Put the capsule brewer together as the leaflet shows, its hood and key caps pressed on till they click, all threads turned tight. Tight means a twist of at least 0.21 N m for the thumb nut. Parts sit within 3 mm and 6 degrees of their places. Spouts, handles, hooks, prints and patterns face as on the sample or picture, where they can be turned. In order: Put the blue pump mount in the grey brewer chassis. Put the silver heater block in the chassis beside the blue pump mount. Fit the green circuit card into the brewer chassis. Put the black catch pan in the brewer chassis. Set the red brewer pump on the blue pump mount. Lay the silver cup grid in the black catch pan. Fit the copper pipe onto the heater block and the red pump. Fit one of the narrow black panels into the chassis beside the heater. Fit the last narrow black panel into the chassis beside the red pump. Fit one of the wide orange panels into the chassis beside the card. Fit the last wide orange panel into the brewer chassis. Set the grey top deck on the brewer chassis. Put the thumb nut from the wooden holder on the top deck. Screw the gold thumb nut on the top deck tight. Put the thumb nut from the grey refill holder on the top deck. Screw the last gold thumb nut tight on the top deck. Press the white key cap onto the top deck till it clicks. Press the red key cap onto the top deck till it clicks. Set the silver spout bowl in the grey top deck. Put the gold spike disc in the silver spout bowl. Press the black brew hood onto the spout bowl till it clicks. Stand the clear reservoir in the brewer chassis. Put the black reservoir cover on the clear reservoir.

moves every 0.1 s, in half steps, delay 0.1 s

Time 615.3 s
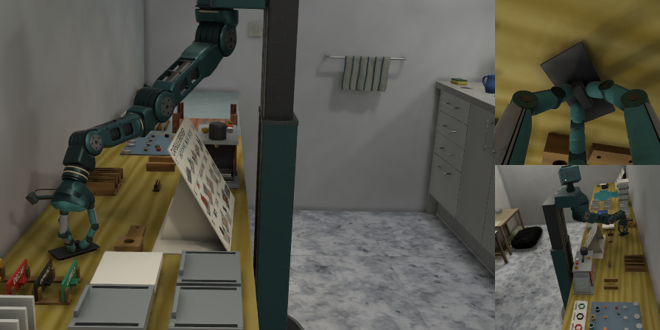C516 R403645592500600500526500597019t500484653i519511653m486508653e441572664

Rm505497500
Rm506497500
Rm506497499
Rm506496499
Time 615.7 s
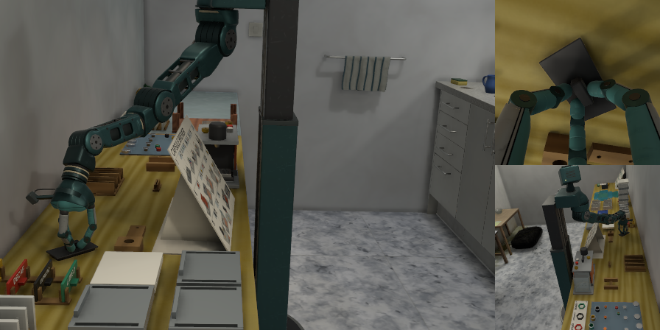C516 R403645592500600500526500597017t500484653i520511653m491505654e441572664

Rt500506498i493496497m507496496
Rt500510495i486492493m512493491
Rt500513493i481489490m516491487
Rt500509495i482490491m515491489
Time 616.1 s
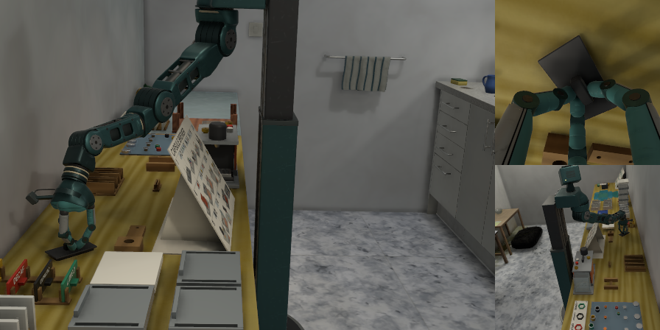C516 R403645592500600500526500597009t500490650i519511652m494503652e441572664

hold
hold
R500496500
R500488500e499492502
R500478500e500478500
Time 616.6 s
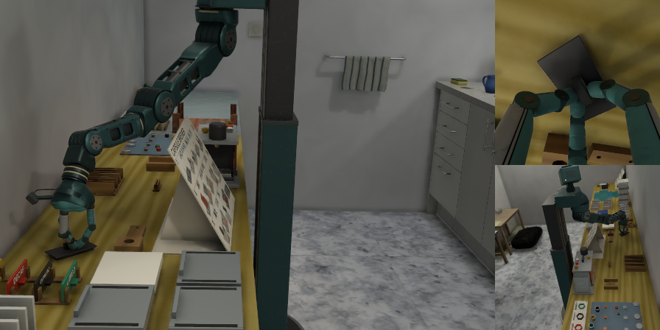C516 R403645592500600500526500597008t500492649i519511652m494503651e441573664

R500466500e500464500
R499456502e499462502
R499448502e501464503
R502450501e501464503
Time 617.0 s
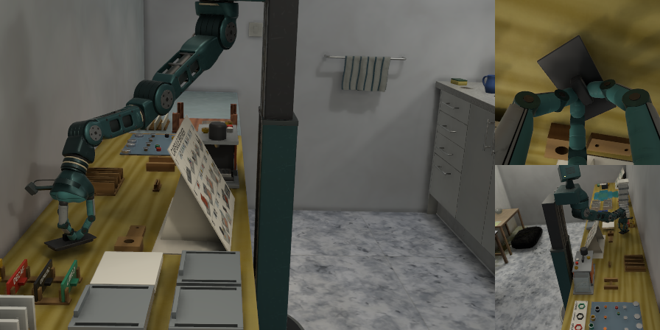C516 R403638592500600500526500597008t500492649i519511652m494503651e441566664

R502452501e502460501
R500456500e500456500
R500458500e498456499
R500460500e498458499
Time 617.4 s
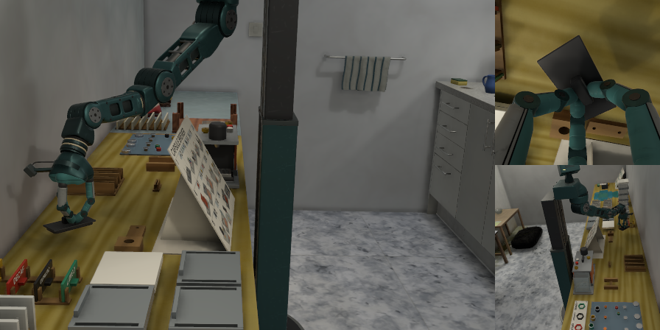C516 R403627592500600500526500597008t500492649i519511652m494503651e441558665

R500458500e500460500
R500458500e499460502
R500460500e500460500
R501464503e500460500
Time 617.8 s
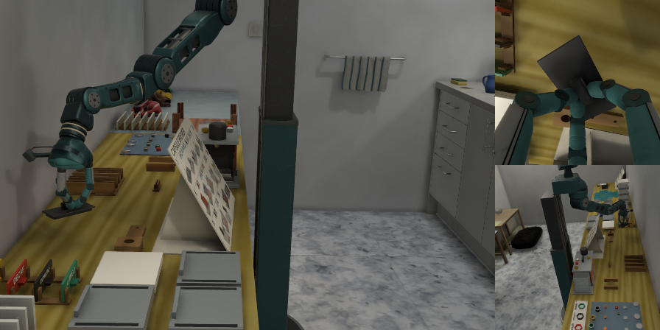C516 R403618592500600500526500597008t500492649i519511652m494503651e441549665

R499460502m514492491e500458500
R500456500e500458500
R500458500e500458500
R500460500m514492490e500458500
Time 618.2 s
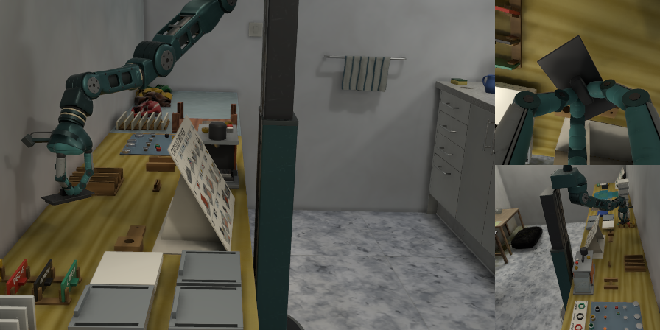C516 R403610592500600500526500597008t500492649i519511652m494503651e441540665

R500460500e500458500
R500460500e500458500
R500466500e498454499
R500476500e497458496
